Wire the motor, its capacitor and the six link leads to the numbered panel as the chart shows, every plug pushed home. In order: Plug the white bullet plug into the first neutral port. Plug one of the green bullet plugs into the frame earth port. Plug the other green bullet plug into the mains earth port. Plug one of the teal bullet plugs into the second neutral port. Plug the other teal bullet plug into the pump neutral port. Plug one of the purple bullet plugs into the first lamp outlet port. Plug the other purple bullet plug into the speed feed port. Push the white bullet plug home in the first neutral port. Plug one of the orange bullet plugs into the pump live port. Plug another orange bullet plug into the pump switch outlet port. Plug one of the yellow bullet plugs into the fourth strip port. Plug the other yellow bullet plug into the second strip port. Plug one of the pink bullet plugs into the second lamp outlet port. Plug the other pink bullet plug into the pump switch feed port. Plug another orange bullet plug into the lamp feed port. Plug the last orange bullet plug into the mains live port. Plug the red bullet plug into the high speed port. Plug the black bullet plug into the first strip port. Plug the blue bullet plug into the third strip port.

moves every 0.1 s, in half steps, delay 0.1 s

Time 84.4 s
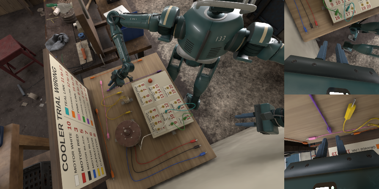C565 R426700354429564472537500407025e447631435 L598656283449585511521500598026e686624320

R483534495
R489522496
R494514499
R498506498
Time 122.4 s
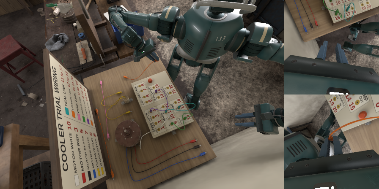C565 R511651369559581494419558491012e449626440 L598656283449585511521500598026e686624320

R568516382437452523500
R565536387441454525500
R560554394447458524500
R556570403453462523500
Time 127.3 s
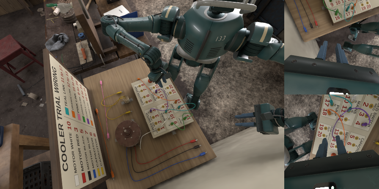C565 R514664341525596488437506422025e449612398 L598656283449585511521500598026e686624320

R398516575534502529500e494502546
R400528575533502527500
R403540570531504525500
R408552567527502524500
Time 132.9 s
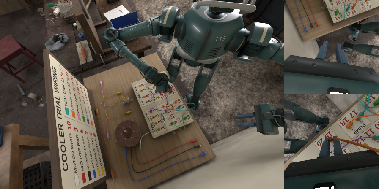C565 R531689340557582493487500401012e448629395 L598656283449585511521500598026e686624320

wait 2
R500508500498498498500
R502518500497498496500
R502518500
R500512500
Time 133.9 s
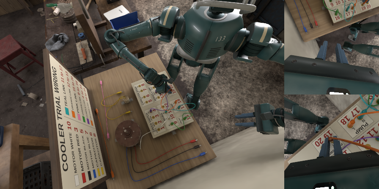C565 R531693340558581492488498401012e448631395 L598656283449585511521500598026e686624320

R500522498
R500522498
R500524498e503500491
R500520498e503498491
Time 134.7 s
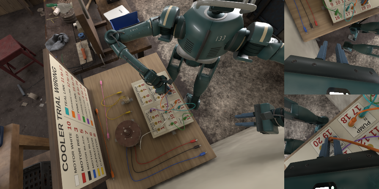C565 R531695340559580492489498401012e448632395 L598656284449585511521500598026e686624320

R500502498500500502500
hold
hold
hold
R500502498500500500513
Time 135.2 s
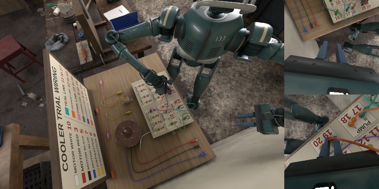C565 R531695340558581492489498401012e448632395 L598656283449585511521500598026e686624320

hold
hold
hold
R492480501
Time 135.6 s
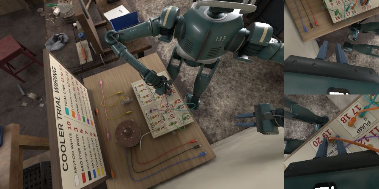C565 R531696340558581492489498401025e448632395 L598656283449585511521500598026e686624320

R478444504502502500500
R464414504512516500500e491460538 Le500502500
R456400506530534497500e493452540
R446400506542550497500
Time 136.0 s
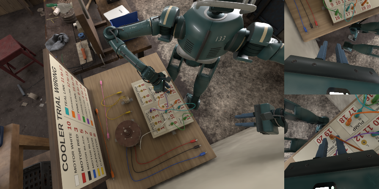C565 R527685341558581492484502401025e447627400 L598656283449585511521500598026e686624320

R436414507550558495500
R426434507552560497500
R420454506552562497500
R418472506553562499500
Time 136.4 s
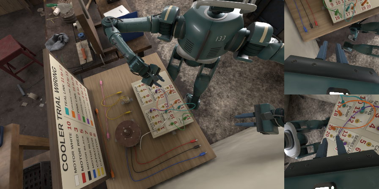C565 R513667342557582497447534422025e446620409 L598656283449585511521500598026e686624320

R418486506553562501500
R416496505553564501500
R418504506551562501500e501492516
R418508506551562503500
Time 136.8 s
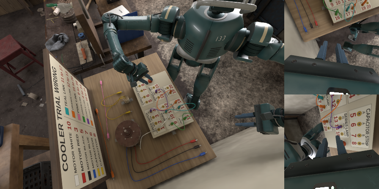C565 R495663343557582501421555472025e445620414 L598656283449585511521500598026e686624320

R422510506552562505500
R422518506552562505500
R418522506552562507500
R418528506550560507500
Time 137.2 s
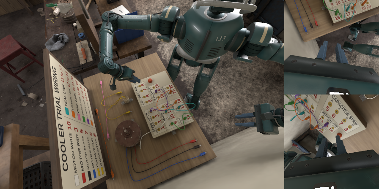C565 R478665344557582506421552533025e445619415 L598656283449585511521500598026e686624320

R416534505550562509500
R414544505548562510500e500500476
R410554506548560510500e502500467
R412566508542552509500e503506459
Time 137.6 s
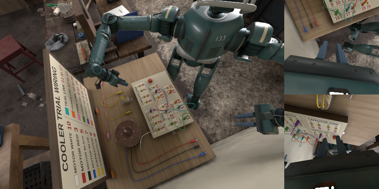C565 R459672346556582511446526580025e445619412 L598656283449585511521500598026e686624320

R419576504534540508500
R436582503521526506500
R460582501
R478564500500502502500
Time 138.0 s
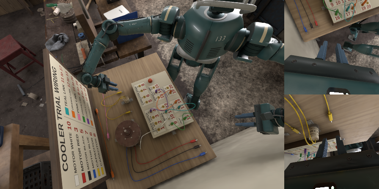C565 R442688347556581515474500596025e446623401 L598656283449585511521500598026e686624320

R492530499
hold
hold
hold
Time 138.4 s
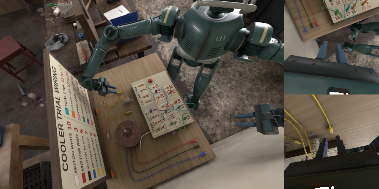C565 R439696347556581515475500597025e447627398 L598656283449585511521500598026e686624320

R504514501502500498500
R506528501503500491500
R508534501502500489500
R509532503501500492500
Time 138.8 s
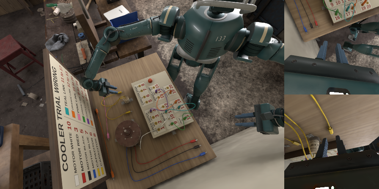C565 R440699348558580516475499597025e447629397 L598656283449585511521500598026e686624320

R511530504
R511530502502500498500
R509524503
R506516501
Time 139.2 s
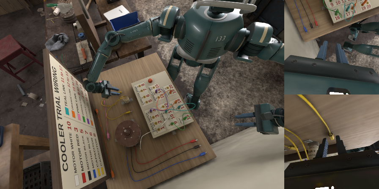C565 R442706348561577516475500597025e448633395 L598656283449585511521500598026e686624320

R504508501
hold
hold
R500502500500500500475
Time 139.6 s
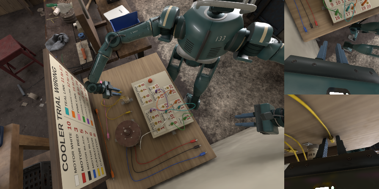C565 R443708348562577516475500597025e448634395 L598656283449585511521500598026e686624320

hold
hold
hold
hold
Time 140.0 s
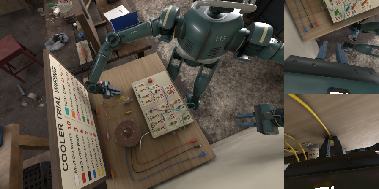C565 R443708348562577516475500597012e448634395 L598656283449585511521500598026e686624320

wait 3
R507468503494494499500
R513436504485488497500
R515428503468474493500
R519444503455460490500
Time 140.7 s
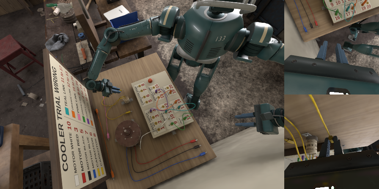C565 R445699349562578514468508594012e447631399 L598656283449585511521500598026e686624320

R521456504447454489500
R523460504443452490500e498488547
R525464504440450492500
R527468503440452494500
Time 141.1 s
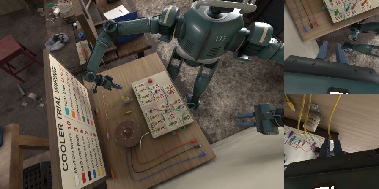C565 R449689349564577505441545567012e445628410 L598656283449585511521500598026e686624320

R527472505440450494500
R527474505438450497500
R529478505437452499500
R531480505437452501500
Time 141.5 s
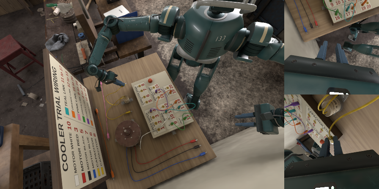C565 R455684350566575494427566515012e445628420 L598656283449585511521500598026e686624320

R532480507438452503500
R534482506438452505500
R536486506436454507500
R538488506437456509500
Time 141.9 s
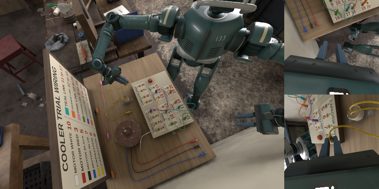C565 R463680352568571484430558458012e446629429 L598656283449585511521500598026e686624320

R542490507437456509500
R544494508437458511500
R546504508441460512500
R548516508447464511500
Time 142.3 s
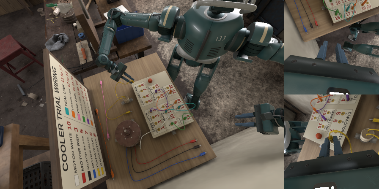C565 R472678353570567474448523418012e448629438 L598656283449585511521500598026e686624320

R538540507467478508500
R525556506485492505500
R513542502
R504516501
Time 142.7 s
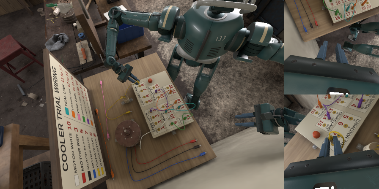C565 R479687355571564470460502408012e449630442 L598656283449585511521500598026e686624320

hold
hold
hold
R500510502
R503520504498498500500
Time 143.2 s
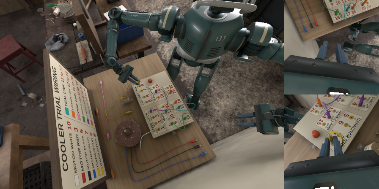C565 R479688355570564470460501409012e449630442 L598656283449585511521500598026e686624320

R502520502
R500512500
R500508500
R500510500
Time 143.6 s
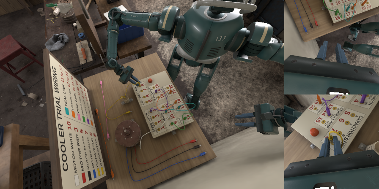C565 R480691355571564470460501408012e449630441 L598656283449585511521500598026e686624320

R500514500
R500520500
R500522500
R500522500
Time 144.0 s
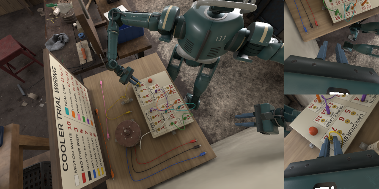C565 R480693355571563470461500408012e449631440 L598656283449585511521500598026e686624320

R500524500
R500520500
R500520500
R500518500
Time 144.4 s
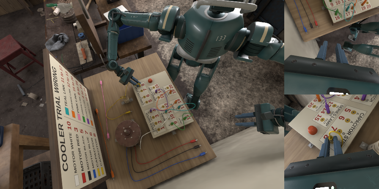C565 R480694355572563469461500408012e448631439 L599656284449585511521500598026e686624320

R500510500
R500504500
R500502500
hold
hold
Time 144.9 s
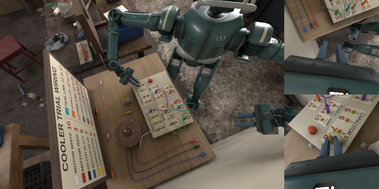C565 R480694355571564470460500408012e449631440 L598656283449585511521500598026e686624320

hold
R500502500500500500513
hold
hold
hold
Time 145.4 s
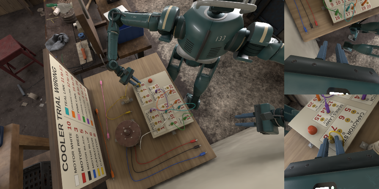C565 R480695355571564470460500408024e449631440 L598656283449585511521500598026e686624320

R494480501502500500500
R482446501
R475416498511510496500
R477396494530524488500
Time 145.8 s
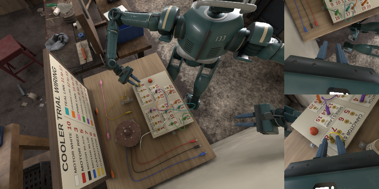C565 R478689355571564470460501408025e449630441 L598656283449585511521500598026e686624320

R481392487546534484500
R482396481554542482500
R483404475557546480500
R483412471559546479500
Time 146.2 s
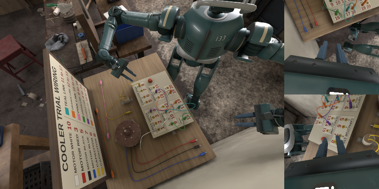C565 R473667353570566473441531425025e449629441 L598656283449585511521500598026e686624320

R484422468558546482500
R483428462558548482500
R482438456558548482500e490478435
R480446447560548483500e491474424
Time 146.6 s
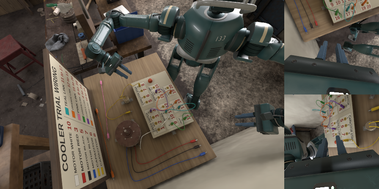C565 R469649346570567476429564470025e446627430 L598656283449585511521500598026e686624320

R477464441558548486500e494476422
R476488435558550486500e500476423
R476514435556550486500e503484426
R477536439557550488500e506492432
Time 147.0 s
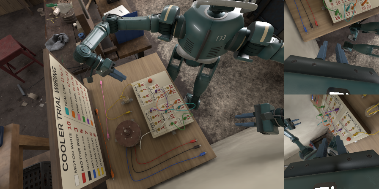C565 R465642333570569481437573527025e445621413 L598656283449585511521500598026e686624320

R480556447557550488500e508498440
R484566454557550488500
R486574458557550488500
R487582464557550490500
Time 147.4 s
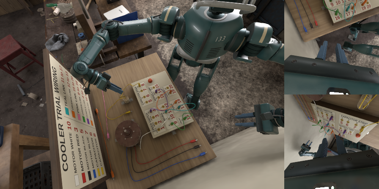C565 R460652321570570485463554575025e447621399 L598656283449585511521500598026e686624320

R488592468557550492500
R488602470555550492500
R489608473546542494500
R492610479534530496500e522540451
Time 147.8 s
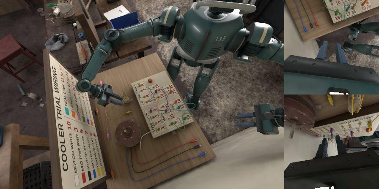C565 R458672314570570489499517598025e450627388 L598656283449585511521500598026e686624320

R495600485520518498500
R496584491508508501500
R497560494
R500526498
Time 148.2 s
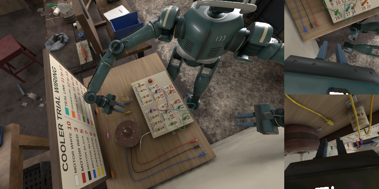C565 R457693311570571491514499599025e455636378 L598656283449585511521500598026e686624320

R500506500
hold
hold
R508526501500496500507
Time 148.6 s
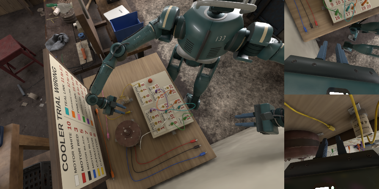C565 R457697311570571490514500599025e456638377 L598656283449585511521500598026e686624320

R514548501498494500500
R518548501
R514534500
R510524500
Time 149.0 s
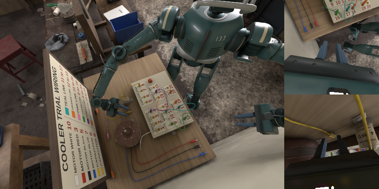C565 R459705311570571492511500599032e457642376 L598656283449585511521500598026e686624320

R506516499
R504508499
hold
R502502500
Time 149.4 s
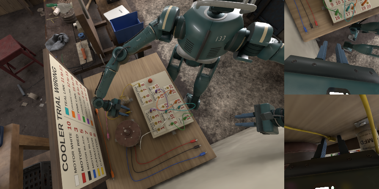C565 R461708311570571492511500599032e458644376 L598656283449585511521500598026e686624320

hold
R500502500500500500468
hold
hold
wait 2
